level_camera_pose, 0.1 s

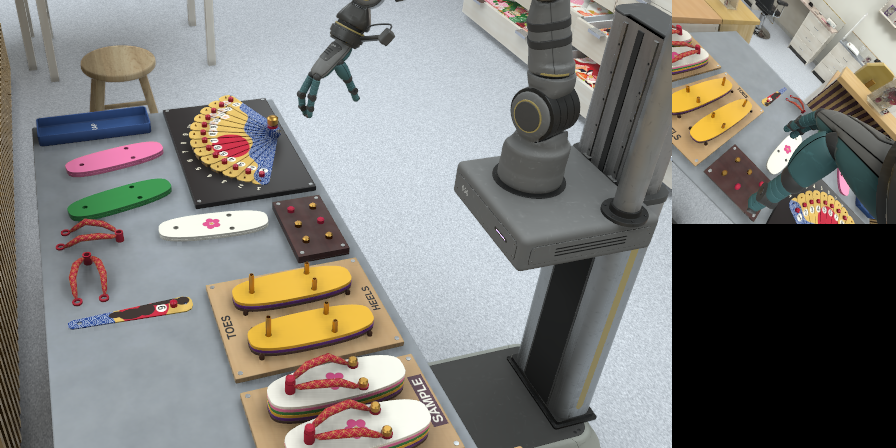R 23 679 1291, 17 98 -5, -89 13 -43, 81, tips 12 -11 103, 18 89 104, 3 90 105. Base. Camera 984, 3 60 80, 100 -5 0
R506670573517598495411513457081t500500500i500500500m500500500 B500500500

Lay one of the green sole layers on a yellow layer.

R500676567517599498446507416081
